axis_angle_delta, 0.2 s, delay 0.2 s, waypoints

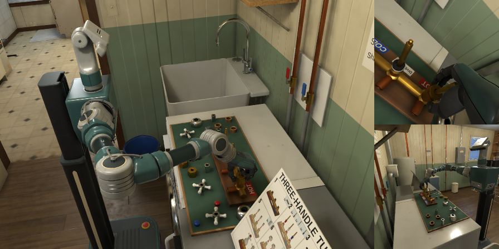R 550 -336 102, 0 0 -100, 99 14 0, 34, tips 15 20 125, 24 70 125, 6 69 125, -10 40 66, -21 39 60. Base. Camera 296 -1163 903, 8 83 -55, 99 -13 -6

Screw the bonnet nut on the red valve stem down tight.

position: 0.1 0.0 -0.1; rotation: 0.01 0.01 -1.00 15.8; gripper: 1.7; thumb: 0.1 1.2 -0.2; index: -0.1 -0.4 -0.1; middle: 0.0 -0.4 -0.2; ring: 0.0 0.0 -0.3; little: 0.1 0.0 -0.3
base: 0.0 0.0 0.0
